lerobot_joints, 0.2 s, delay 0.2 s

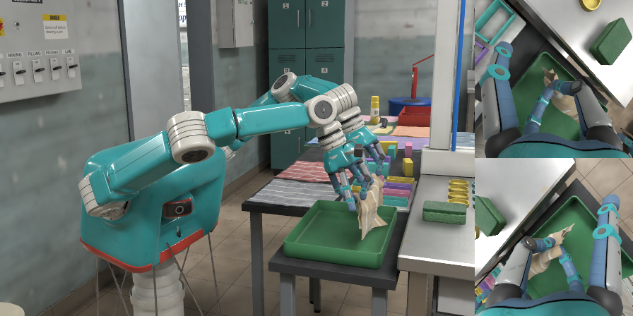R joints 133 31 -102 51 -67 73 38, 672 -63 140, 44 6 -89, -89 -11 -45, 0, tips 0 -6 121, 83 0 119, 0 8 121, -75 0 122. L joints 139 43 -113 69 -66 70 53, 649 147 140, 45 6 -89, 89 9 45, 0, tips 0 5 122, 75 0 122, 0 -8 122, -75 0 122. Torso joints 189. Base. Camera 1005 -1148 509, -50 83 -24, 86 51 -3
{"right_j1.pos": 132.8, "right_j2.pos": 31.1, "right_j3.pos": -101.9, "right_j4.pos": 51.4, "right_j5.pos": -67.0, "right_j6.pos": 73.0, "right_j7.pos": 38.3, "right_grip.pos": 0, "right_thumb_x.pos": 0.0, "right_thumb_y.pos": -5.9, "right_thumb_z.pos": 121.1, "right_index_x.pos": 82.9, "right_index_y.pos": 0.0, "right_index_z.pos": 118.9, "right_middle_x.pos": 0.0, "right_middle_y.pos": 7.9, "right_middle_z.pos": 120.5, "right_ring_x.pos": -75.2, "right_ring_y.pos": 0.0, "right_ring_z.pos": 121.8, "left_j1.pos": 139.3, "left_j2.pos": 43.2, "left_j3.pos": -112.5, "left_j4.pos": 69.2, "left_j5.pos": -66.4, "left_j6.pos": 70.4, "left_j7.pos": 53.3, "left_grip.pos": 0, "left_thumb_x.pos": 0.0, "left_thumb_y.pos": 5.0, "left_thumb_z.pos": 121.6, "left_index_x.pos": 75.1, "left_index_y.pos": 0.0, "left_index_z.pos": 121.7, "left_middle_x.pos": 0.0, "left_middle_y.pos": -7.8, "left_middle_z.pos": 121.7, "left_ring_x.pos": -75.2, "left_ring_y.pos": 0.0, "left_ring_z.pos": 121.7, "t1.pos": 189.3, "forward.pos": 0.0, "left.pos": 0.0, "turn_left.pos": 0.0}

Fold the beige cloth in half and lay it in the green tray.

{"right_j1.pos": 131.6, "right_j2.pos": 31.2, "right_j3.pos": -102.0, "right_j4.pos": 50.4, "right_j5.pos": -67.4, "right_j6.pos": 72.3, "right_j7.pos": 37.0, "right_grip.pos": 0, "right_thumb_x.pos": 0.0, "right_thumb_y.pos": 11.3, "right_thumb_z.pos": 108.8, "right_index_x.pos": 84.5, "right_index_y.pos": 0.0, "right_index_z.pos": 117.5, "right_middle_x.pos": 0.0, "right_middle_y.pos": -16.7, "right_middle_z.pos": 101.4, "right_ring_x.pos": -75.7, "right_ring_y.pos": 0.0, "right_ring_z.pos": 122.1, "left_j1.pos": 138.0, "left_j2.pos": 41.4, "left_j3.pos": -112.3, "left_j4.pos": 67.1, "left_j5.pos": -66.5, "left_j6.pos": 69.9, "left_j7.pos": 53.1, "left_grip.pos": 0, "left_thumb_x.pos": 0.0, "left_thumb_y.pos": -14.0, "left_thumb_z.pos": 108.0, "left_index_x.pos": 75.5, "left_index_y.pos": 0.0, "left_index_z.pos": 122.0, "left_middle_x.pos": 0.0, "left_middle_y.pos": 18.9, "left_middle_z.pos": 99.9, "left_ring_x.pos": -75.5, "left_ring_y.pos": 0.0, "left_ring_z.pos": 122.0, "t1.pos": 189.3, "forward.pos": 0.0, "left.pos": 0.0, "turn_left.pos": 0.0}
